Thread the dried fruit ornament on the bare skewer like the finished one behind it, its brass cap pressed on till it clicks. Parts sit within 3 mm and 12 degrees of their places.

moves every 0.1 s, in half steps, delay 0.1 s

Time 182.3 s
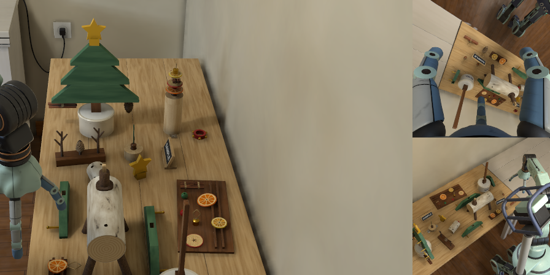C534 R430699461499600500485500599142t500418647i571541647m429541647e353619498

hold
B504501500
B515505500
B529511501
B541515501
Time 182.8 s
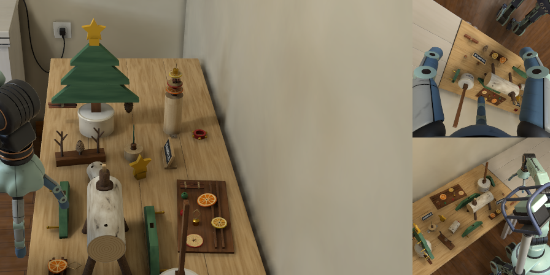C534 R435699464500600500485500599142t500418647i571541647m429541647e359618501

B550518501
B555520501
B554520501
B551518500
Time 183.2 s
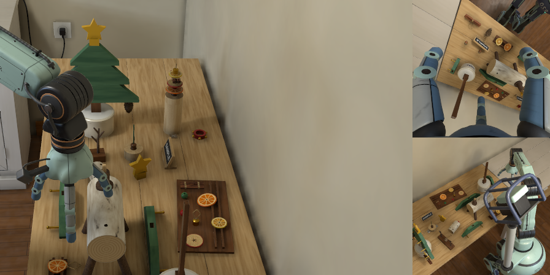C534 R457699476499600500485500599142t500418647i571541647m429541647e380618512

B543515500
B531511501
B517506501
hold
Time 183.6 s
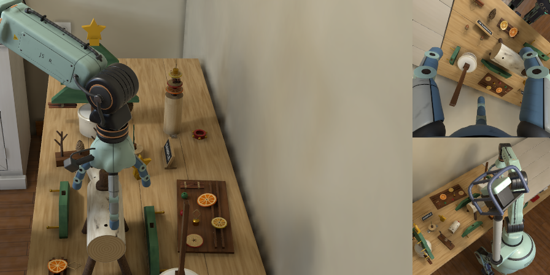C534 R471699484499600500484500599142t500418647i571541647m429541647e392619519

hold
hold
hold
hold
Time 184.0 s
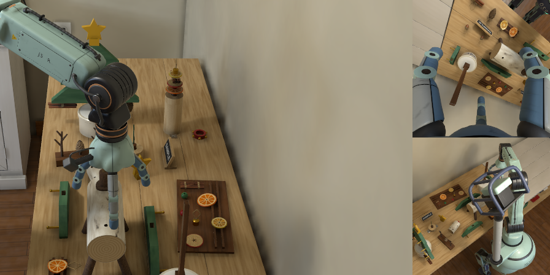C534 R470699484499600500484500599142t500418647i571541647m429541647e393619519

hold
hold
R509506516t500511500i491495500m509495500
R521514536t500512500i490494500m510494500
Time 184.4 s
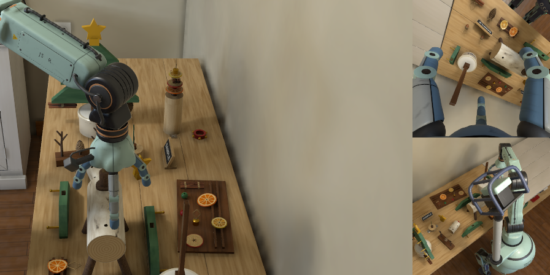C534 R471699484499600500485500599142t500418647i571541647m429541647e393619519

R535522558500502500500t500511500i491495500m509495500
R542526573500506500500t500507499i491495499m509495499
R549532584501510498500t500506500i491495500m509495500
R553534589501514498500t500505500i491495500m509495500
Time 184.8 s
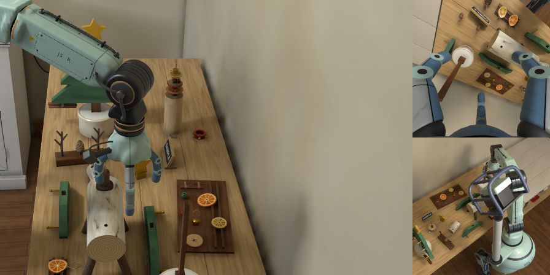C534 R479704497499600499487500599117t500433647i557533647m443533647e397619520

R555534593503516499500t500506500i490494500m510494500
R557536594503516499500t500507500i490494500m510494500
R553538592501516498500t500508500i490494500m510494500
R553540589501516498500t500508500i490494500m510494500
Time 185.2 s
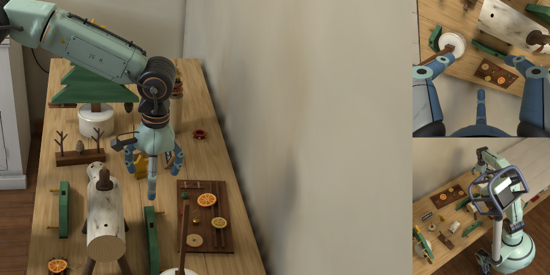C534 R490712517499600500499500600094t500440647i546526647m454526647e406623521

R553542592501516498500t500508500i491495500m509495500
R554546591503516499500t500508500i496498500m504498500
R552548587503518499500t500508500i497498500m503498500
R551550586501518498500t500502500
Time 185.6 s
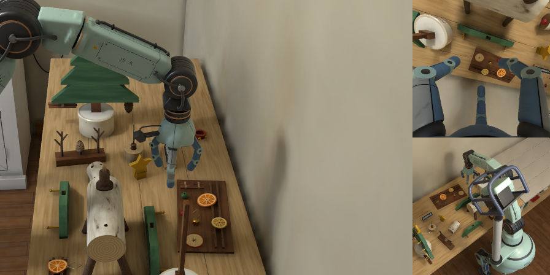C534 R503723540499600500513500599074t500451647i537522647m463522647e422632528

R549554584501518498500t500507499i488493497m512493497
R550556583501516498500t500505500i499500500m501500500
R550556583501516498500t500505500
R550558583501518498500i505503501m495503501
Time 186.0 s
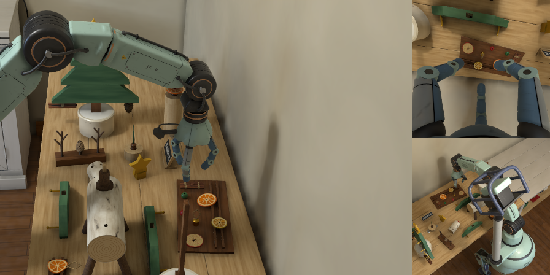C534 R513733556499600500524501597062t500457646i532518646m468518646e431640534

R550558583501518498500t500501500
R548556579501516498500
R542554573501514498500
R538548562501514498500
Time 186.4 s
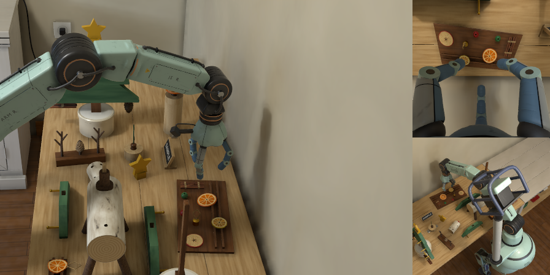C534 R523746574500600499537501593067t500458647i536521647m464521647e443656544

R525538541501514498500
R514526522501514498500
R507512507
R502504501
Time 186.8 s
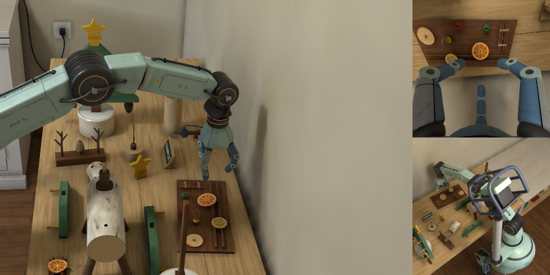C534 R528753582500600500546500589067t500458647i536521647m464521647e449670550

hold
hold
hold
R498518499501500496500
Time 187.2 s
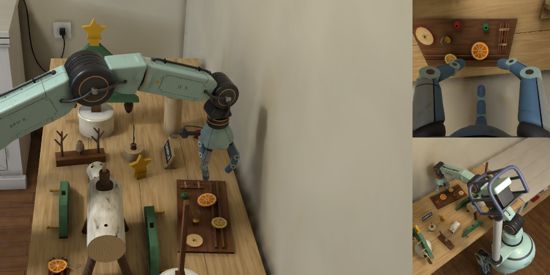C534 R528753582500600500546500589067t500458647i536521647m464521647e449669550

R495538497501500488500
R491556496501500484500
R486572495501500484500
R488576497500500483500
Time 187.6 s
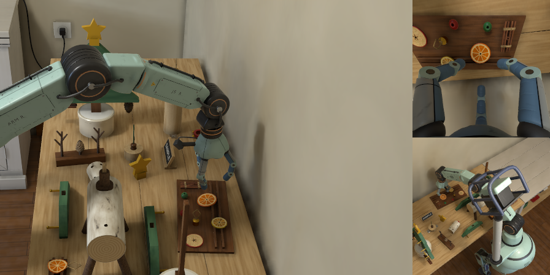C534 R526765581510599501546495589067t500458647i536521647m464521647e447665550

R492566497500502483500
R497546498502500487500
R498528499501500491500
R498514499
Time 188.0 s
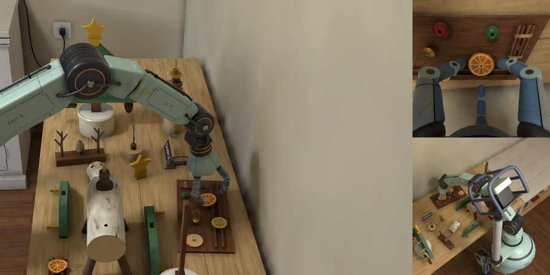C534 R525776581520598501545490589067t500458647i536521647m464521647e447665550

hold
hold
hold
R502502501
R504506501
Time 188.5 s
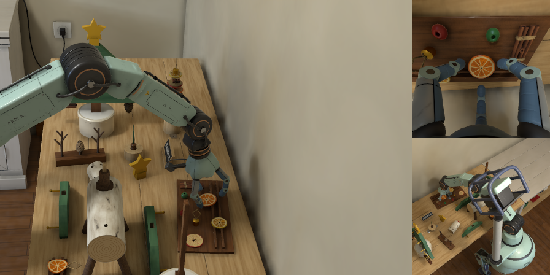C534 R525776581521598501545490589067t500458647i536521647m464521647e447666550

R504508501
R503508499
R501510498
R501510498
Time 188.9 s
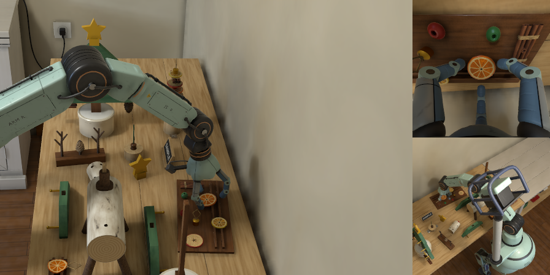C534 R526778581521598501545490589067t500458647i536521647m464521647e448667551

R500510500
R500510500
R500500500
hold
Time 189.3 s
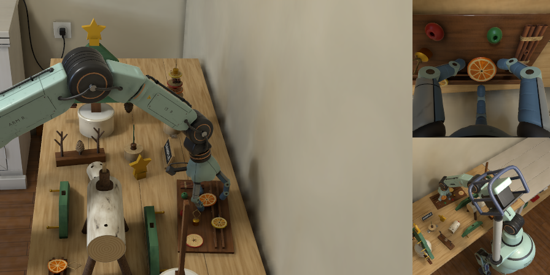C534 R526779581520598501545490589067t500459646i536521646m464521647e448668551

R500500500
hold
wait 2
Rt500505500i496498500m504498500
Rm504497500
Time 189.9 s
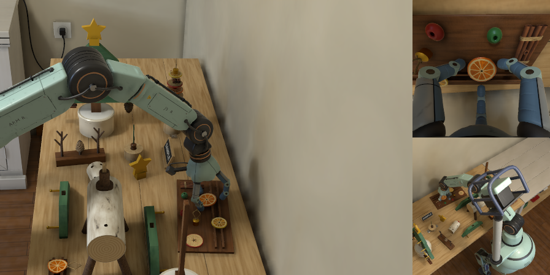C534 R526779581521598501545490589066t500459647i535521647m465521647e448668551

Rt500505500i496497500m504497500
Rt500505500i496497500m504497500
Rt500505500i496497500m505498500
Rt500499500i501500500m505498500
